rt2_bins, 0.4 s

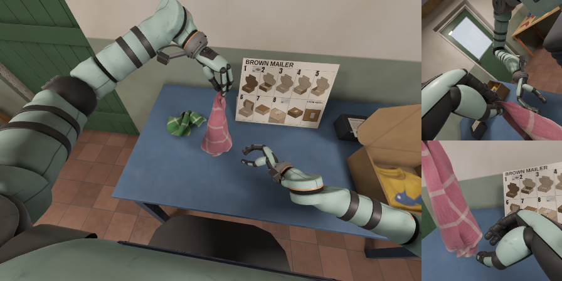R 373 -59 198, 12 82 -56, 99 -12 5, 22, tips 13 22 104, 18 56 105, 4 56 106. L 450 35 392, -14 -31 -94, 38 86 -34, 0, tips 12 -32 105, 18 -42 105, 3 -38 105. Base. Head 9 54. Camera 74 10 704, 56 9 -82, 15 -99 0

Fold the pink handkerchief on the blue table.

0 137 152 120 166 129 116 187 128 128 128 128 128 128 128 128 128 128 128 128 128 128 128 253 128 128 128 128 128 128 128 128 128 128 128 128 128 128
